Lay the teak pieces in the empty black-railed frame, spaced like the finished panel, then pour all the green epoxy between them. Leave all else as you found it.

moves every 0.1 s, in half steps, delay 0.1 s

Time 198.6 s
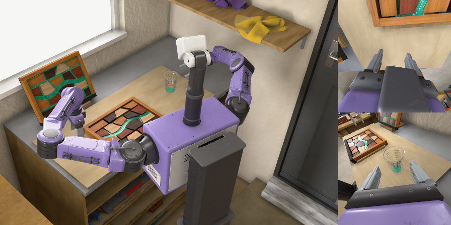C540 R536824720414543473470500595080e599771658 L413835604500600500556500417063e410767520

hold
R500498500
hold
hold
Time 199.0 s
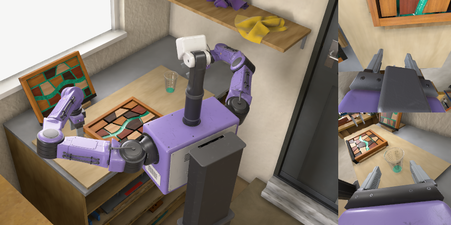C540 R537823720414543473470500595080e600771658 L413835604500600500556500417063e410767520

hold
hold
hold
hold
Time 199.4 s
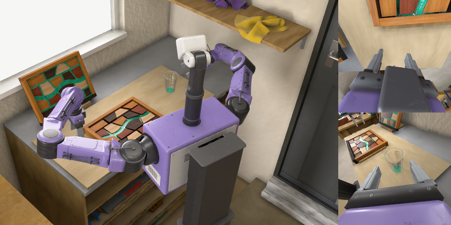C540 R537823720414543473470500595080e600771658 L413835604500600500556500417063e410767520

hold
hold
hold
hold
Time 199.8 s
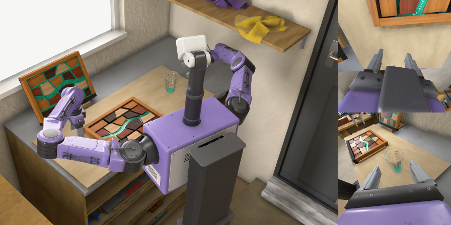C540 R537823720414543473470500595080e600771658 L413835604500600500556500417063e410767520

hold
hold
hold
hold
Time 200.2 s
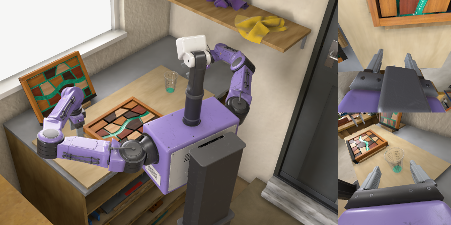C540 R537823720414543473470500595080e600771658 L413835604500600500556500417063e410767520

done
